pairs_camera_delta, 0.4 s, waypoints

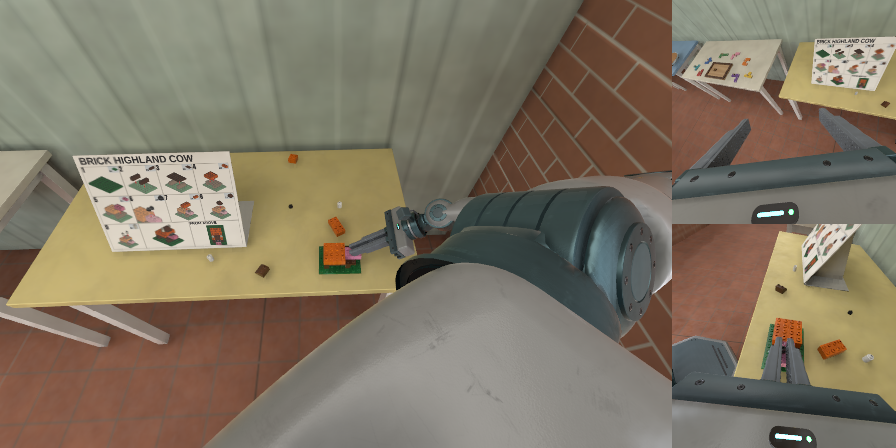R 54 73 805, -79 36 49, -2 -82 57, 8. L -571 142 128, -44 0 90, 86 -28 42, 128. Base. Head -43 55. Camera 781, 0 -57 -82

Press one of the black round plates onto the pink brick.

R: position x=+0 y=+2 z=+3 rotation rx=+0.0 ry=+0.1 rz=-0.1 grip=-2 | base forward=+0 left=+0 turn_left=+0.0 | head pan=+0.2 tilt=+0.0
